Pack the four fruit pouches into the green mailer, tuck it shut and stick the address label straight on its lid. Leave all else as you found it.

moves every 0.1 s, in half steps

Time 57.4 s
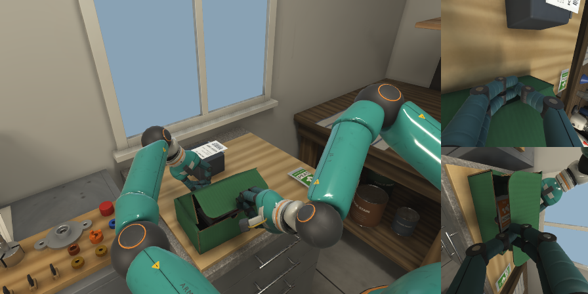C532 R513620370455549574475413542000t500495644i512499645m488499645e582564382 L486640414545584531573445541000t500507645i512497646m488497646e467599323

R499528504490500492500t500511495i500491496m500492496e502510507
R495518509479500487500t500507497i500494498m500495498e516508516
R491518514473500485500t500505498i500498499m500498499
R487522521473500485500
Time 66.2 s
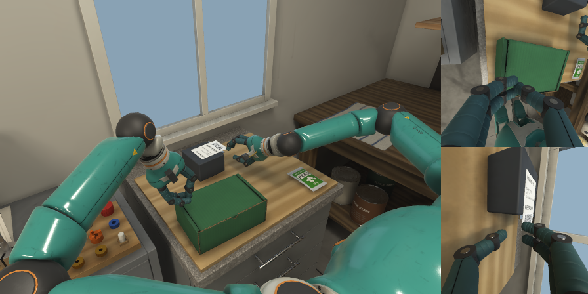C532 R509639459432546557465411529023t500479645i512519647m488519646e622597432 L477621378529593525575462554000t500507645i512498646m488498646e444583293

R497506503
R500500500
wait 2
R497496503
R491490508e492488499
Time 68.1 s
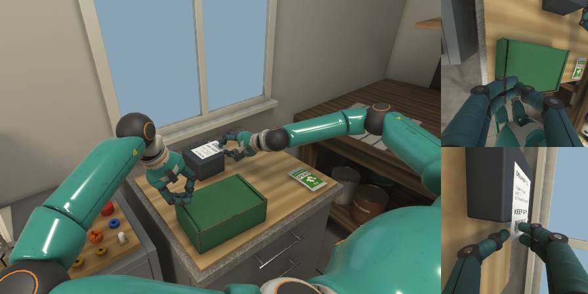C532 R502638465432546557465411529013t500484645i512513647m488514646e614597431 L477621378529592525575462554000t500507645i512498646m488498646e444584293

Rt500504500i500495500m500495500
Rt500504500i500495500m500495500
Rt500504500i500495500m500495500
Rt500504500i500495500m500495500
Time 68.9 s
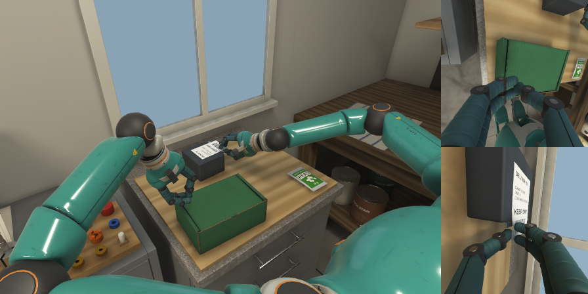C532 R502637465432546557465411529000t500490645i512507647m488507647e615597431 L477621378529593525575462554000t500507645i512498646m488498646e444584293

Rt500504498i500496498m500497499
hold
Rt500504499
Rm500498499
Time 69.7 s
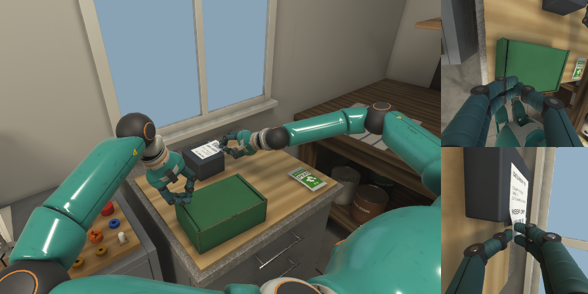C532 R501636465432546557465411529000t500491645i512506647m488506646e615596431 L477621378529592525575462554000t500507645i512498646m488498646e444584293

R499454496500498500500 L504502501
R501440492500494500500e508456496
R499434485501488498500e515448494 L504502501
R494432468499476496500e515446492
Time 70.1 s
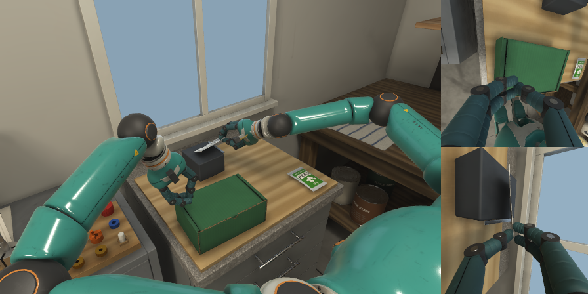C532 R501624463429546554463411527000t500491645i512505647m488506646e616588431 L478621379529593525575462554000t500507645i512498646m488498646e444584293

R492440455499466496500e520450492 L503502503
R491452446498460493500 L503502503
R490466442498456493500 L503502503
R489474439498454493500 L504502501
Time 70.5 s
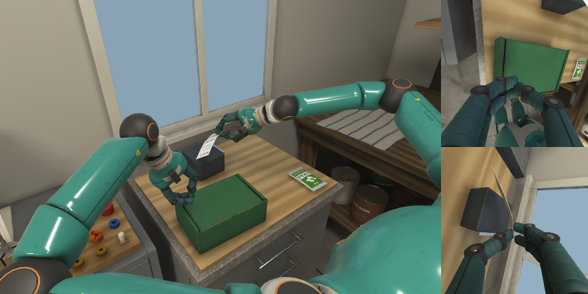C532 R499613451419550532453413516000t500491645i512505647m488506646e620577429 L478622379529593525575462554000t500507645i512498646m488498646e444584294

R488482441497454491500 L504504501
R487486439497452491500 L503504503
R486492436497452491500 L503504503
R488498435496452488500 L505502504
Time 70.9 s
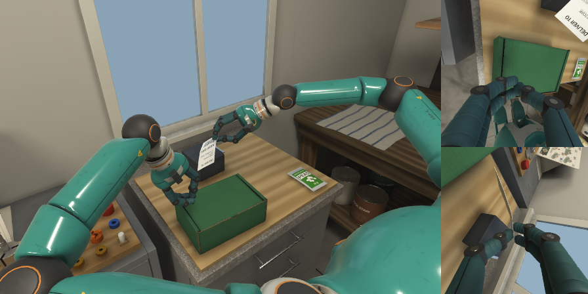C532 R496610438417556503444417500000t500491645i512505647m488506646e619577429 L479623380529592525575462554000t500507645i512498646m488498646e444584295

R486498434496452488500 L505502504
R486500434496454486500 L504502501
R486504434497454484500 L504502501
R488508435495454484500 L504502501
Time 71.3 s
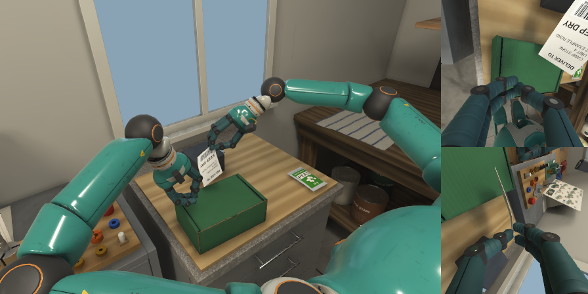C532 R493611423427564474439423482000t500491645i512505647m488506646e609584429 L480623380529593525575462555000t500507645i512498646m488498646e444584295

R489512437496456482500e432506483 L503502503
R493520439497458476500 L501502503
R496528442499462472500 L502502501
R505544460503472473500 L502502501
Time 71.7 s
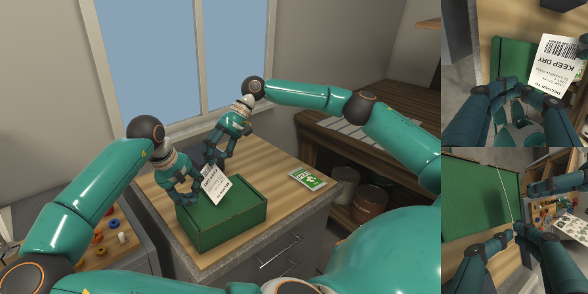C532 R492615409451573452435433464000t500491645i512505647m488506646e594585424 L481623381529593525575462554000t500507645i512498646m488498646e444585296

R514554477506484475500
R517554493507492479500 L503502503
R516546501507496485500
R513534506505500491500e502500501 L502502501
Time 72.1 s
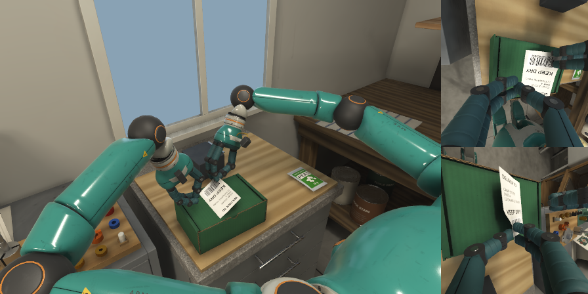C532 R496626407466581452430445456000t500491645i512505647m488506646e588587422 L481624381529593525575462554000t500507645i512498646m488498646e444585297

R509524505504500495500
R505510504
hold
hold
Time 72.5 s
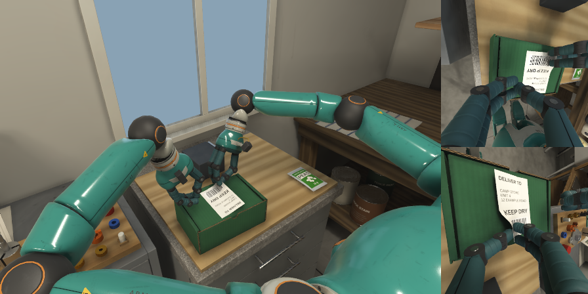C532 R497629407468583454428447455000t500491645i512505647m488506646e589587423 L481624381529593525575462554000t500507645i512498646m488498646e444585296

hold
R500500500500502500500 L512504502
R500500500500504500500 L525508502
R502502501500506500500 L535514503
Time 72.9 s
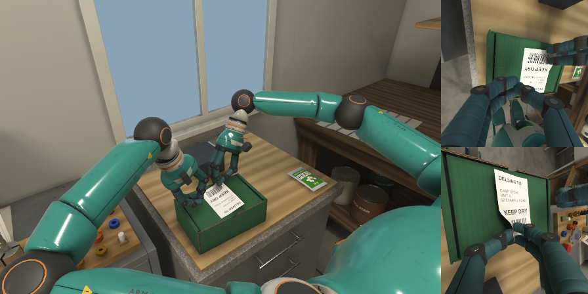C532 R497629407467583454427447456000t500491645i512505647m488506646e589587423 L485625381529593525575462554000t500507645i512498646m488498646e444585297

R502504501 L542518506
R502508501500502500500 L549526506
R500510500 L549530506
R500508500 L537532504
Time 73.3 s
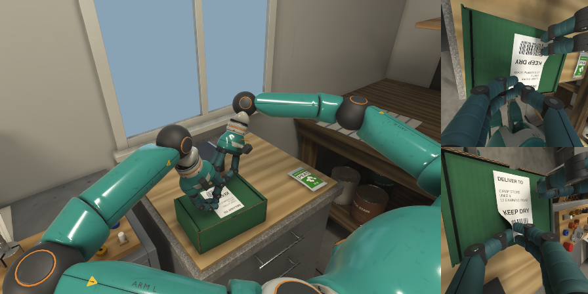C532 R497631408467583455427447457000t500491645i512505647m488506646e590588423 L495631382529593525575462554000t500507645i512498646m488498646e444587302

R500506500 L527530503
L515526501
L506518500
L500508500
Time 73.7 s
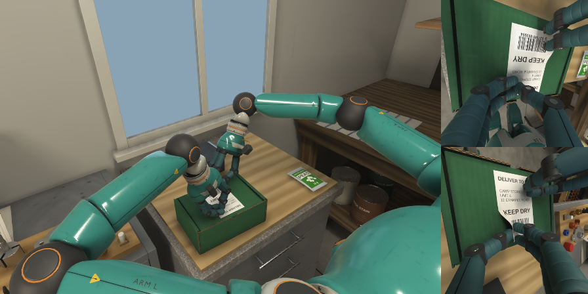C532 R497631408466583455427447457000t500491645i512505647m488506646e591588424 L497635382529593525575462554000t500507645i512498646m488498646e444589304

hold
hold
L500502500
Rt500505498i500497498m500496499
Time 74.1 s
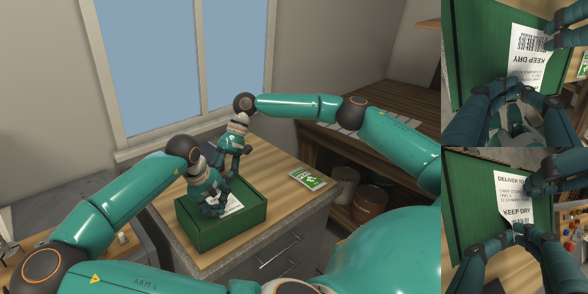C532 R497631408466583455427447457000t500491645i512505647m488506646e591588424 L497635382529593525575462554000t500507645i512498646m488498646e444589304

Rt500511495i500492496m500492497 L496506505
R499500497501500498500 L492508510
R497498497505500491500t500503499i500497499m500497499 L487508519
R495494496509500484500t500498500i500501500m500501500 L482506528
